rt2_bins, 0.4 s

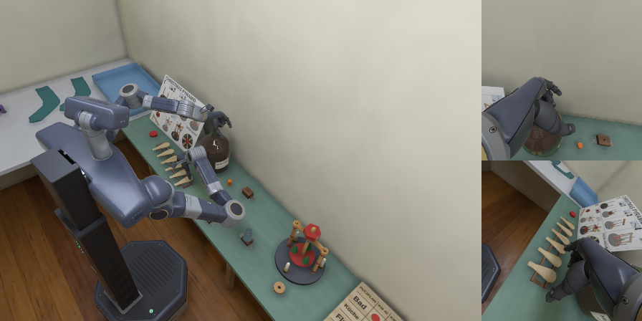R 390 9 103, 0 2 -100, 25 97 2, 70, tips 15 -10 123, 15 106 124, 7 43 74, -10 40 66, -22 39 59. L 580 -88 302, 17 -57 -81, -97 -26 -3, 48, tips 15 -4 125, 15 -90 126, 6 -44 74, -10 -40 66, -21 -39 59. Base. Camera -268 -823 1304, 55 41 -73, 65 -76 6

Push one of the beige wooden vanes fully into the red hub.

0 128 129 116 128 128 128 91 128 137 129 128 121 129 128 128 128 128 128 128 128 128 128 128 128 128 128 128 128 127 128 128 128 128 128 128 128 128 128 128 128 128 128 128 128 128 128 128
